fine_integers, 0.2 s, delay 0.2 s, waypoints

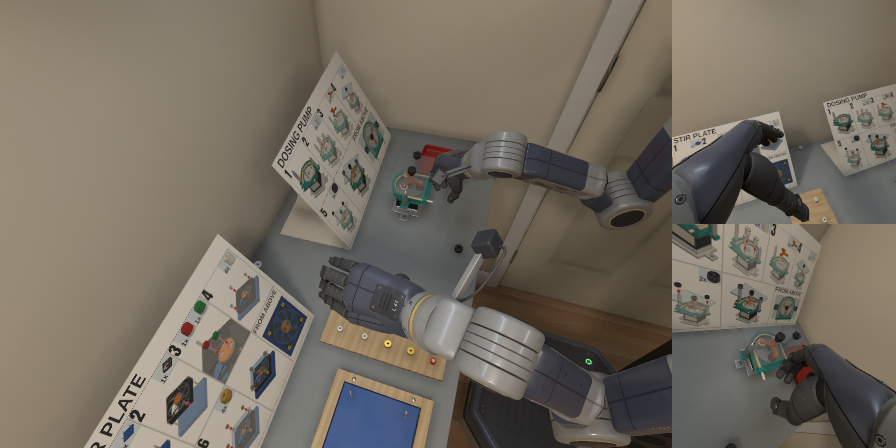R 472 -161 929, 0 0 -100, 68 -74 0, 27, tips 15 26 124, 24 68 125, 7 68 125, -10 40 66, -21 39 60. L 523 194 1107, 30 -47 -83, -95 -11 -29, 96, tips 15 12 123, 21 -106 124, 4 -106 125, -13 -107 122, -28 -104 102. Base. Camera 416 454 1635, 30 -51 -81, -92 -38 -9
47206,-16075,92897,-29251,-11365,-25,2728,1475,2562,12443,2397,6785,12514,658,6794,12485,-1002,3997,6628,-2102,3888,5955,52303,19394,110679,20756,-20020,8579,9600,1503,1197,12309,2112,-10564,12424,397,-10617,12530,-1256,-10691,12154,-2815,-10436,10223,0,0,0

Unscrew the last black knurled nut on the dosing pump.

49741,-18721,94769,-30682,-6922,14,2654,1490,2554,12445,2392,6720,12511,666,6716,12479,-1013,3989,6543,-2064,3893,5969,52261,19405,110697,20754,-20028,8588,9600,1501,1195,12310,2112,-10562,12425,397,-10616,12531,-1257,-10691,12154,-2815,-10435,10223,5,-7,1
